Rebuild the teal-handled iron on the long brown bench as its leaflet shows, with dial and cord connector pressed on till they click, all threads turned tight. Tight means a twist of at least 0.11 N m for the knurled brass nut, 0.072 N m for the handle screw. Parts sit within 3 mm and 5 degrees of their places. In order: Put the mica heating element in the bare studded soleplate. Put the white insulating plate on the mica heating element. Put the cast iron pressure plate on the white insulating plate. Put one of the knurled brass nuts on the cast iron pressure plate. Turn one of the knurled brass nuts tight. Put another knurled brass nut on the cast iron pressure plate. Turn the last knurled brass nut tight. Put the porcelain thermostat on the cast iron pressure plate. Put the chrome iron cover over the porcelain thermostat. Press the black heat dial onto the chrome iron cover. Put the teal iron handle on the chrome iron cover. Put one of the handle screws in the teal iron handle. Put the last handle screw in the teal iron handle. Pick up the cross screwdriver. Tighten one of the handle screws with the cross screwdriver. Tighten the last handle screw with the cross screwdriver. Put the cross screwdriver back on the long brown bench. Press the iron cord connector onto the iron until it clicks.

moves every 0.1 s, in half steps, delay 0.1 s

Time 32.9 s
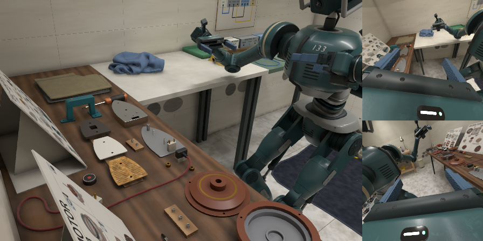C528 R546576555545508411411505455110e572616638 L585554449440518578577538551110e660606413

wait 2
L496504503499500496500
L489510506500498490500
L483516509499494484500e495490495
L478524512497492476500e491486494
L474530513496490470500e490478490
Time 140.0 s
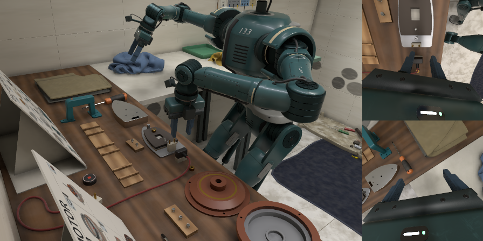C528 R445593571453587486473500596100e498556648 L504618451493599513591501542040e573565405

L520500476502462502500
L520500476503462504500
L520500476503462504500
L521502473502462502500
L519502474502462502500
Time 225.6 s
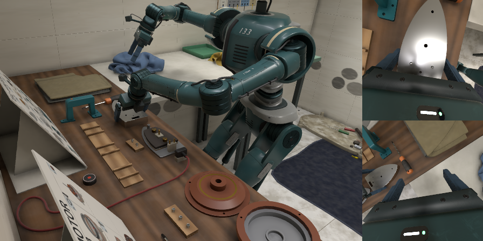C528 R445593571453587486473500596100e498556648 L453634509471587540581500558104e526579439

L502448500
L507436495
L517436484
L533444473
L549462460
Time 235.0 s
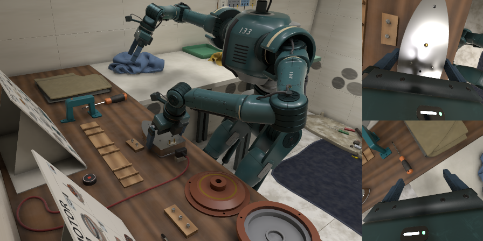C528 R445593571453587486473500596100e498555648 L489632464478592531581499559110e566573408

L500498500
L500492500
L500482500
L499470496500496500500
L498460490500492502466
L499454484500486502500
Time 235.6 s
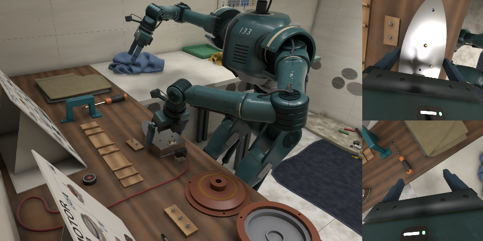C528 R445593571453587486473500596100e498555648 L489629463478592531580499560110e566571408

L497454476502478502500
L494462469502472502500
L491474467503468504500
L486486468503464504500
L480494469501464504500
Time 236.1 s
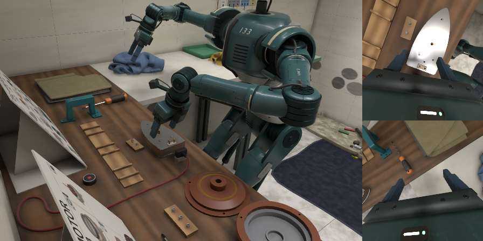C528 R445593571453587486473500596100e498555648 L488618457470591527566500575076e571568406

L475498466500464502500
L471500465501464504500
L462500463501464504500
L455500458501464504500
L450500455501464504500e473496507
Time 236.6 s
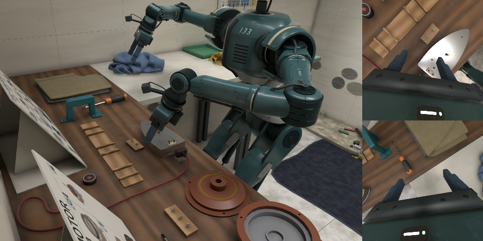C528 R445593571452587486473500596100e498555648 L481618447460590516536500593076e571568406

L447500449501464504500
L440500444499466504500
L435502441499466504500
L432504436499464504500
L432508434499464504500
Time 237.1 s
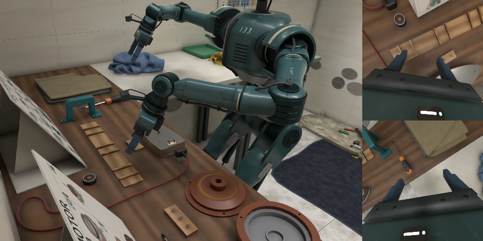C528 R445593571453587486473500596100e498555649 L465618433454589502504500600076e562568409

L434514433499466504500
L439520439499470504500
L450520451499476504500
L462518463496482503500
L477510476498490500500
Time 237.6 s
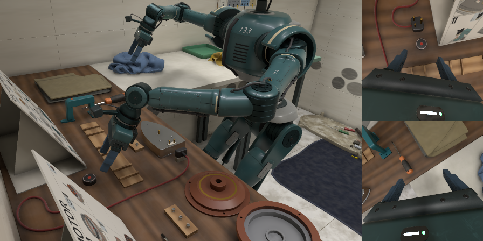C528 R445593571452587486473500596100e498555649 L448622417453587488474500597076e549571415

L487506488
L495502495
L498500498498500502500
L500500500
L500500500500500500500
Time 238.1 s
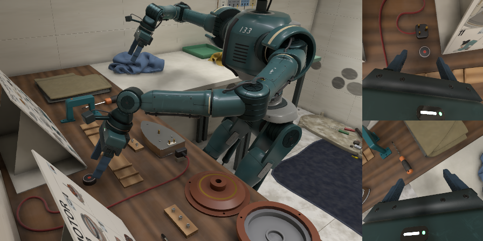C528 R445593571452587486473500596100e498555649 L444623413453587485470500595076e545571418

L500500500
hold
L500502500500500500480
L496506501
L492512502
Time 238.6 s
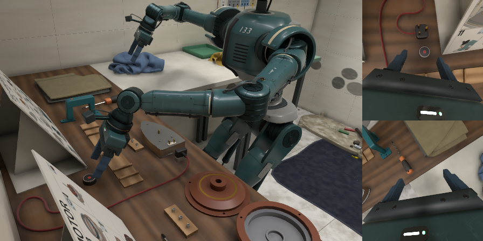C528 R445593571453587486473500596100e498555649 L444624413453587485470500595072e545571418

L486522501
L482528500
L482532500
L484532501
L490528500
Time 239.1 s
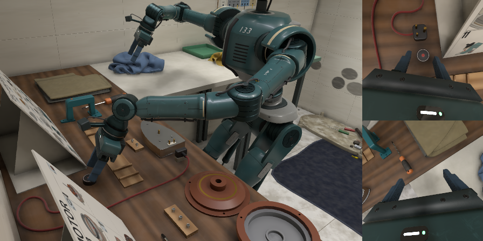C528 R445593571453587486473500596100e498555649 L441629414453587485470500595056e541574421

L496522499
L498514500
L500508500
hold
hold
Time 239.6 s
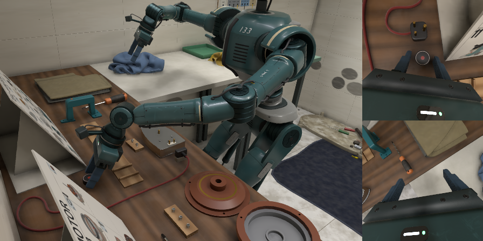C528 R445593571453587486473500596100e498555649 L439635414453587485470500595056e539576423

L500500500500498502464
hold
L500500500500500500500
hold
hold
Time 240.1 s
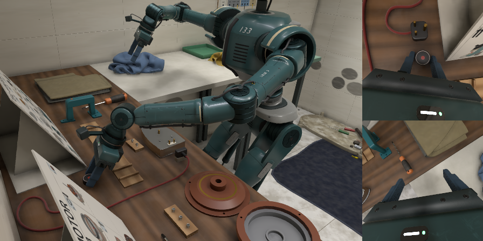C528 R445593571453587486473500596100e498555649 L439635414452587485469500595037e540577423

hold
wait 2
L500492500
L502482502
L507466507
L513452516500498500500
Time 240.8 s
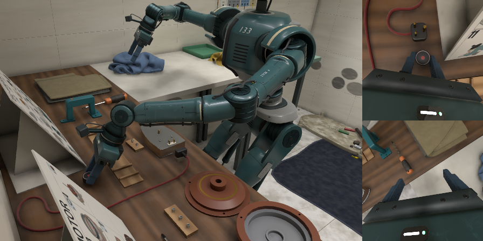C528 R445593571453587486473500596100e498555649 L439632414452587485469500595036e540576423

L521440526500496500500
L532438539500494500500e524468475
L545448552500492500500e528470474
L555462563500490498500
L563478571500490498500
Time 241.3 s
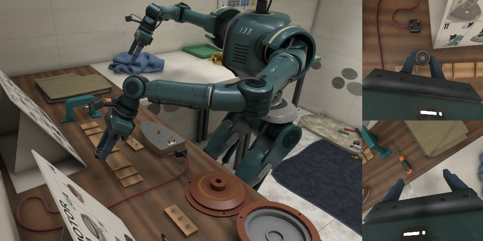C528 R445593571453587486473500596100e498555649 L448618424453586482464500593036e546569416

L566492577502488500500
L568500578502488500500
L569504580500488498500
L571504582500488498500
L569502582500488498500e493502504
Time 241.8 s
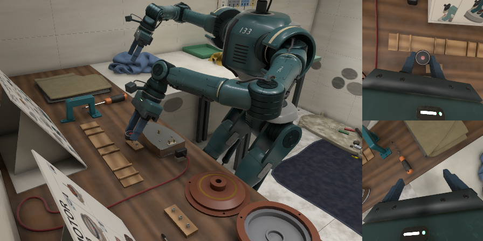C528 R445593571453587486473500596100e498555649 L467615445455586477455500589036e552568413

L569504582502488500500e487500507
L569504580502488500500
L568506578500488498500
L564510575500490498500
L551512561500492498500
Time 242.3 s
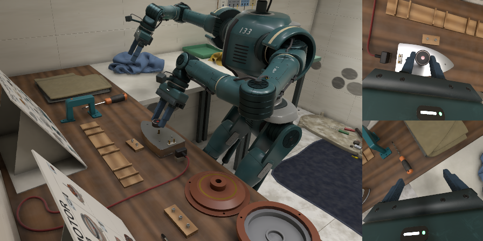C528 R445593571453587486473500596100e498555648 L486616466458586472445500584036e548569415

L540510547500494500500
L524508530500496500500
L513506516
L505504507
hold
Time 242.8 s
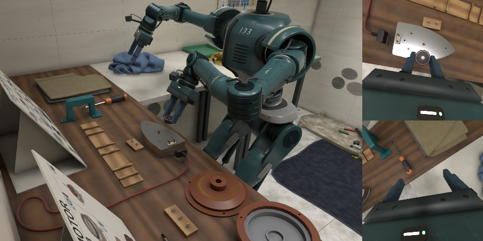C528 R445593571453587486473500596100e498555648 L493618475459586471442500581036e542573420

hold
L493502495
L486504489
L476508482
L471510479
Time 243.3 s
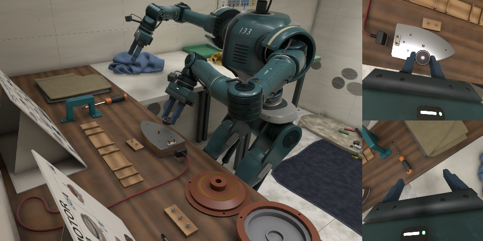C528 R445593571453587486473500596100e498555648 L491619473459586471442500581036e542573420

L471514479
L476514480502498500500
L484512489
L493508495500500500500
hold
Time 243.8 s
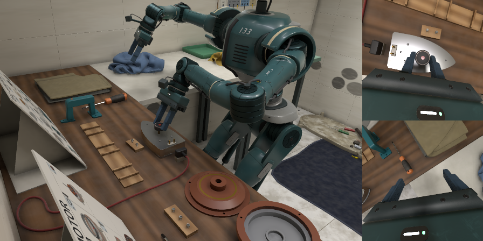C528 R445593571453587486473500596100e498555649 L485622469460587471441500581036e544574419

hold
L500500500
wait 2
L500498498
L498496498
L498498498
L498500498
hold
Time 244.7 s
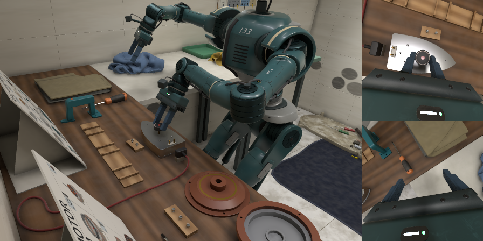C528 R445593571453587486473500596100e498555649 L485622469460587471441500581036e544574419

L500502498
hold
hold
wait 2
L500502500498502500500
L500504500
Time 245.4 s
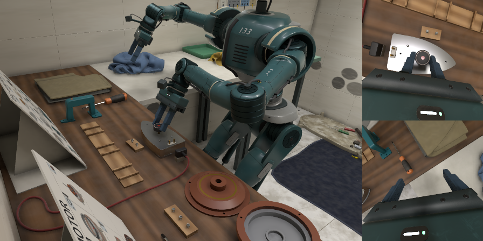C528 R445593571453587486473500596100e498555648 L485622468460587471441500581036e544574419

L500508500e498494500
L500510500e498494500
L500510500e502506500
L500514498e502506500
L500510498e502504500
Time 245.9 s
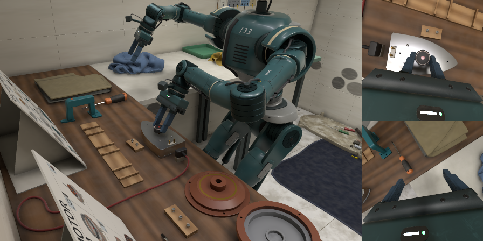C528 R445593571452587486473500596100e498555649 L485624468459586471442500581036e544574419

L500510500
L500512500
L500516498
L500520498
L500524498
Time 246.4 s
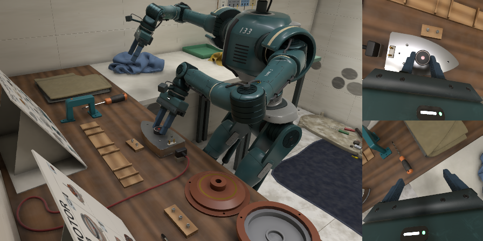C528 R446593571452587486473500596100e498555648 L485626468458586470442500581036e544574419

L500526498
L500502498500500498500
hold
hold
hold
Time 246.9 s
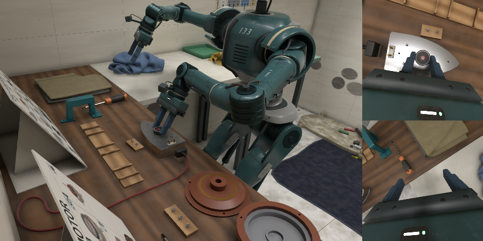C528 R445594571453587486473500596100e498556649 L485626469458586470442500581036e544575419

hold
hold
L500500500500500500500
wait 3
L500500500500500500514
hold
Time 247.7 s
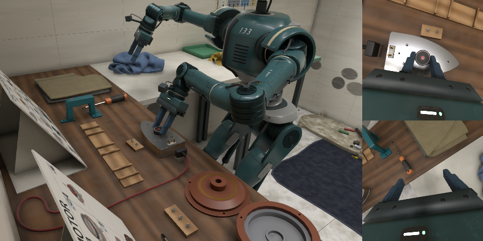C528 R445593571453587486473500596100e498555648 L485626468458586470442500581037e544575419

hold
hold
hold
L500500500500500498500
L500500498
L500494498
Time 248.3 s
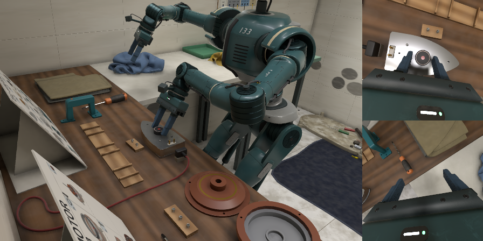C528 R445593571453587486473500596100e498555648 L485626468459586470442500581050e544575419

L500484500502500500500
L500474502502504498500
L498470502500508498540
L494472503500516500540
L493476505502524498540
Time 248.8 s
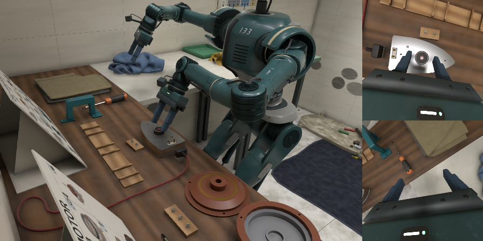C528 R445593571453587486473500596100e498555648 L484620469458587472446501584059e544572418

L493488507504530497534
L491500508502534498500
L492504510501536496500
L494504509501538496500
L493504507504538497500
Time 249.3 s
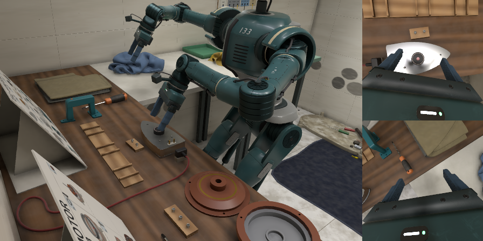C528 R445593571453587486473500596100e498555649 L482618471455588487473501596098e548570415

L493504507504538497500
L493504507501538496500
L494504509501536496500e509490494
L494504509502536498500
L494504509500538498500
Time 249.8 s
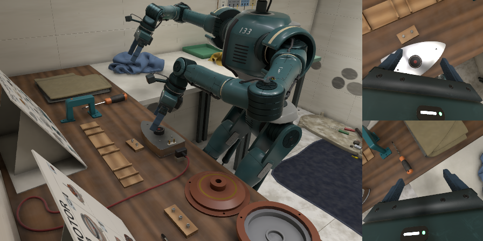C528 R445593571452587486473500596100e498555649 L481619473456590504508499600098e552569413

L496504509499538496500
L495504507499538496500
L495504507499538496500
L495504507499538496500
L496502509500536498500
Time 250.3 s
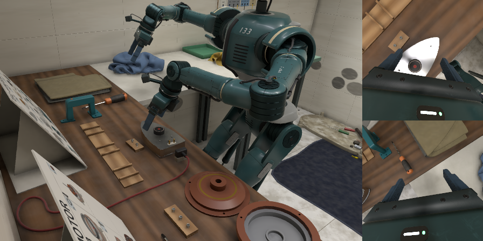C528 R445593571453587486473500596100e498555649 L479620475463591518543499590098e553568412

L498502509500536498500
L497504507499538496500
L495504507499538496500
L497504507500534498500
L499502506500528498500
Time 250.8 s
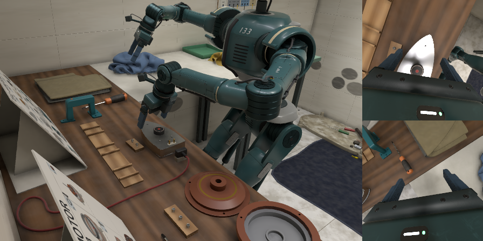C528 R445593571453587486473500596100e498555649 L478621477474592529571498570098e551569414

L499502504498520498500
L498502502498514498500
hold
hold
hold
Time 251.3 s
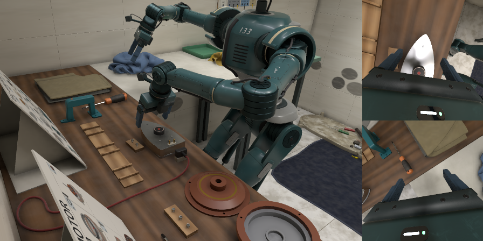C528 R445593571452587486473500596100e498555649 L478622478479593531580498560098e549569415

L500508500500502500500
L498518500498504502500
L498528500498504502500
L498532500
L500532500e496504503
L500526500e500504500
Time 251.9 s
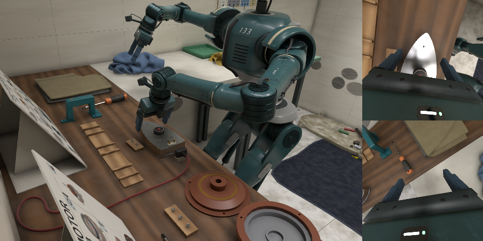C528 R445593571453587486473500596100e498555649 L478627478479593531582499558098e549571415

L502516502
L505508503
L505502503
L505502503
hold
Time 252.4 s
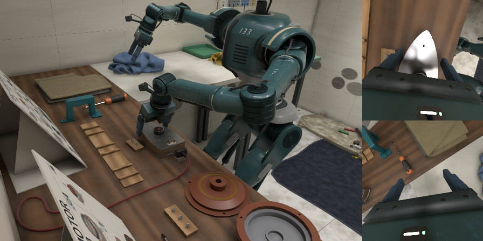C528 R445593571453587486473500596100e498556648 L478631479479593531582499558098e549572415

L502500502
hold
hold
hold
L502500502498502500500
hold
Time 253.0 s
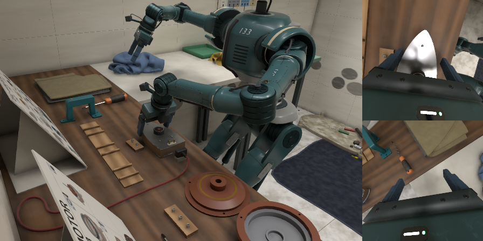C528 R445593571453587486473500596100e498556648 L479631479479593531582499558098e549572415

L502500502
L502500502
L502500502
hold
L502500502500500502500
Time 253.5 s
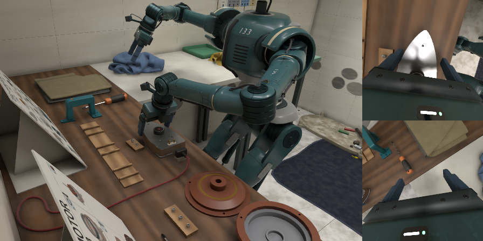C528 R445593571453587486473500596100e498556648 L479631480479593531582500557098e549572415

hold
hold
hold
L498498498500500498500
L497492496
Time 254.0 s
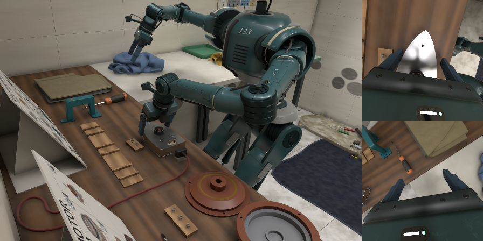C528 R445593571453587486473500596100e498556648 L480631480478593531582501557098e550572415

L495478497
L493464497500498500472
L489456496500494500500
L485454497500488500500
L477462496502480500500
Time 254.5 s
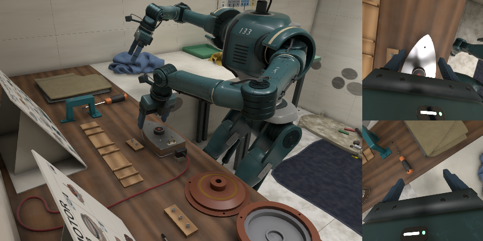C528 R445593571452587486473500596100e498556648 L478623479477593530580500560080e549569415

L471472496502472502500
L466480492500468502500
L464486493500464502500
L462490493501462504500
L462490493501462504500
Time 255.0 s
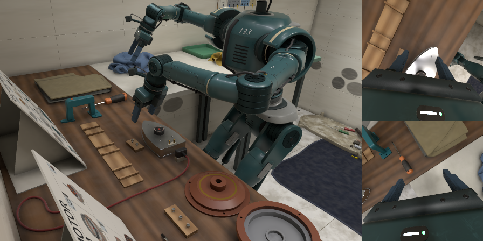C528 R445593571452587486473500596100e498556648 L469617477469592523560500580070e545566417

L462490491503464504500
L462490491501464504500
L464490491501462504500
L464490493501462504500
L464490493501464504500
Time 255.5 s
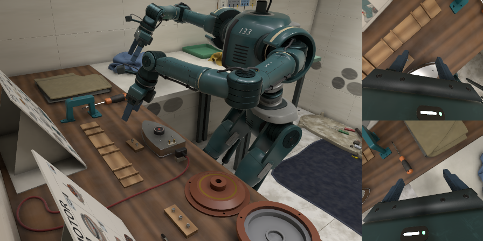C528 R445593571452587486473500596100e498556648 L459614475460591512529500596070e540565421

L464490491500464502500e476488521
L464488491498462502500e474486523
L464488491499462504500e472488526
L466492492499464504500
L466488490499464504500
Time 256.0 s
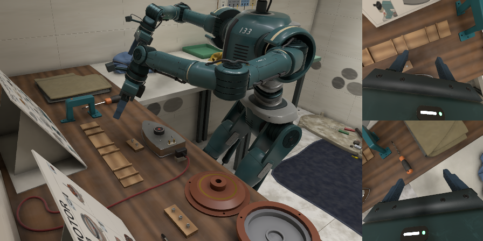C528 R445593571453587486473500596100e498555649 L449611473456590497494500600070e533563427

L466488490499462504500
L466490490498462502500
L468492492498464502500
L470490492499464504500
L470488492499462504500
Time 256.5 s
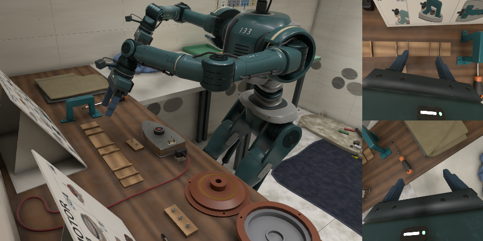C528 R445593571452587486473500596100e498555648 L439609470457588481460501592070e525561436

L472490491498462502500
L474490493496466503500
L476492492496468503500
L476492494498474502500
L479494496498480502500
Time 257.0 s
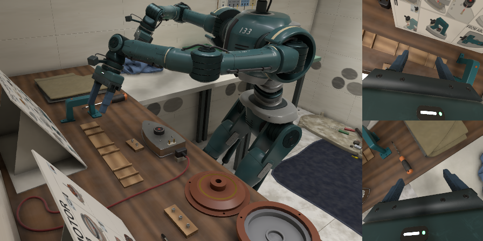C528 R445593571452587486473500596100e498555648 L433606468463587467434501575070e518559448

L487496496
L492498500500496500500
L496498499
hold
hold
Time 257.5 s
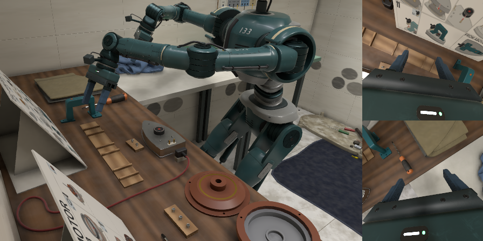C528 R445593571453587486473500596100e498555648 L429605468466587463427501569070e515559455

L500500500
B500499499
B502495492
B505487479
B507479465
B508473457
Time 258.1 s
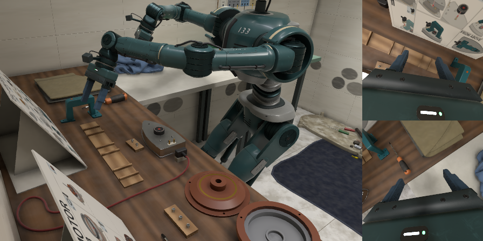C528 R445593577452587488476500597100e500555653 L426605473465587465429500571070e511559458

B509473456
B508476461
B506483471
B503492486
hold
